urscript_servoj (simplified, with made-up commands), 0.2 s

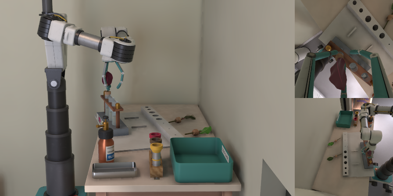R joints 75 25 -82 126 -105 97 -19, 301 18 207, 6 4 -100, 46 -89 -1, 48, tips 0 -30 200, 26 15 199, -26 15 199. Torso joints 475. Base. Camera 442 -2296 705, 2 97 -24, 100 -2 0
servoj([1.3067, 0.4289, -1.4393, 2.1936, -1.8242, 1.7000, -0.3285])
rq_move(185)
set_thumb([0.000, -0.030, 0.200])
set_index([0.026, 0.015, 0.199])
set_middle([-0.026, 0.015, 0.199])
set_torso([0.475])
set_base([0.000, 0.000, 0.0000])

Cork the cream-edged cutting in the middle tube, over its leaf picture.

servoj([1.2765, 0.4994, -1.4409, 2.1520, -1.9673, 1.6060, -0.3323])
set_index([0.027, 0.016, 0.200])
set_middle([-0.027, 0.015, 0.199])
